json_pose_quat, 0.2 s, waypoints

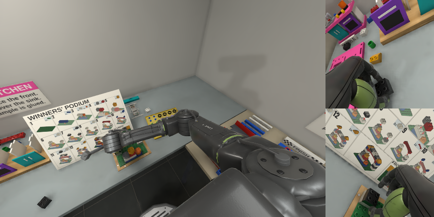R 487 20 846, 0 -2 -100, 100 4 0, 28, tips 15 16 124, 15 76 125, 6 43 70, -10 41 61, -22 40 55. L 480 593 800, 0 -1 -100, -96 -29 0, 17, tips 15 -24 124, 15 -68 126, 6 -43 74, -10 -41 66, -21 -39 59. Base. Camera 94 -37 1440, 62 -36 -70, -50 -87 0
{"right": {"position": [0.487, 0.020, 0.846], "rotation": [0.006, 0.694, 0.720, -0.006], "gripper": 0.028, "thumb": [0.015, 0.016, 0.124], "index": [0.015, 0.076, 0.125], "middle": [0.006, 0.043, 0.070], "ring": [-0.010, 0.041, 0.061], "little": [-0.022, 0.040, 0.055]}, "left": {"position": [0.480, 0.593, 0.800], "rotation": [0.002, 0.803, -0.596, 0.003], "gripper": 0.017, "thumb": [0.015, -0.024, 0.124], "index": [0.015, -0.068, 0.126], "middle": [0.006, -0.043, 0.074], "ring": [-0.010, -0.041, 0.066], "little": [-0.021, -0.039, 0.059]}, "base": [0.000, 0.000, 0.000]}

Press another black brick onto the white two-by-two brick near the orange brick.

{"right": {"position": [0.489, 0.020, 0.895], "rotation": [0.006, 0.675, 0.737, -0.006], "thumb": [0.015, 0.017, 0.124], "middle": [0.006, 0.043, 0.073], "ring": [-0.010, 0.041, 0.064], "little": [-0.021, 0.040, 0.058]}, "left": {"position": [0.481, 0.593, 0.802], "gripper": 0.002, "thumb": [0.015, -0.031, 0.123], "index": [0.016, -0.060, 0.124], "middle": [0.006, -0.044, 0.073], "ring": [-0.010, -0.041, 0.065]}}
